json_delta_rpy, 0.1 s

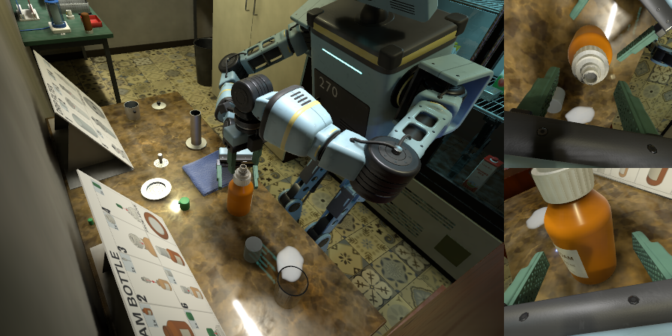R 470 59 888, 34 89 -31, 93 -36 0, 98. L 482 97 1009, 1 1 -100, -99 -11 -1, 65. Base. Camera 777 592 1524, -40 -62 -67, -88 46 11

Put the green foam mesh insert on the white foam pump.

{"right": {"position": {"x": -0.2, "y": -10.6, "z": 6.2}, "rotation": {"roll": -0.9, "pitch": 1.3, "yaw": -3.1}, "grip": 0.83}, "left": {"position": {"x": 0.2, "y": 1.0, "z": 3.7}, "rotation": {"roll": -1.0, "pitch": -0.7, "yaw": 3.5}}}
